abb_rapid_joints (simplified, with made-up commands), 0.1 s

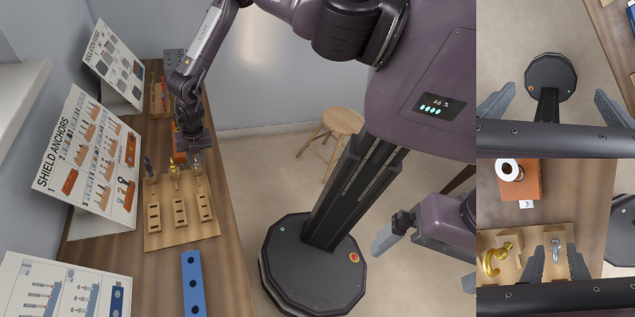R joints 82 122 -130 104 -44 -6 31, 115 -553 80, 0 0 -100, -61 79 0, 30. L joints 153 -1 -131 115 -27 42 -153, 375 -19 385, 0 0 -100, 0 -100 0, 110. Torso joints 824. Base. Camera 593 -226 730, -63 -22 -75, -39 92 5
T_ROB_R: MoveAbsJ [82.2,121.6,-129.7,104.3,-43.6,-6.2,30.5], v10, fine, tool0;
T_ROB_R: g_MoveTo 30.2;
T_ROB_L: MoveAbsJ [152.5,-1.0,-131.4,114.9,-26.9,42.2,-153.4], v10, fine, tool0;
T_ROB_L: g_MoveTo 110.0;
Set_torso [824.2];
Set_base [0.0,0.0,0.0];

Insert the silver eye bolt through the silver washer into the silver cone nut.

T_ROB_R: MoveAbsJ [82.2,121.5,-129.8,104.3,-43.6,-6.2,30.6], v10, fine, tool0;
T_ROB_R: g_MoveTo 0.2;
T_ROB_L: MoveAbsJ [152.5,-1.0,-131.4,114.8,-26.9,42.2,-153.5], v10, fine, tool0;
